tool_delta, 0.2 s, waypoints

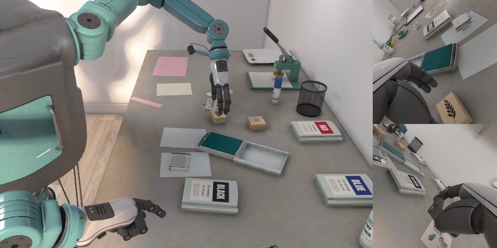R -93 496 388, 30 94 16, 83 -34 45, 0, tips 33 78 95, 29 110 121, 5 40 64. L 101 514 922, -1 100 0, -20 0 98, 78, tips 15 -1 125, 21 -94 126, 4 -94 125. Camera 575, 0 54 84, 100 0 0

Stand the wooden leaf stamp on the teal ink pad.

R500500500500500500500t500500500i500499500m500500500 L501496523500499501492t500496500i500503500m500505500
